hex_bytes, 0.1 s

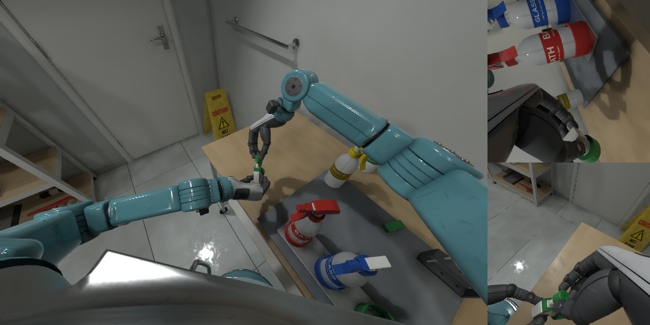R 47 387 334, -5 84 -55, -58 42 70, 9, tips 16 35 124, 22 61 125, 4 56 125. L 45 452 285, 33 50 80, -93 1 37, 13, tips 15 -30 124, 20 -60 124, 3 -56 126. Base. Camera 1396, 0 78 62, 100 0 0

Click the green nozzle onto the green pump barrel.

80A80580283F7DE80BFFF800800800800800800800800800800800800800800800FFF800800800800800800800800800800800800
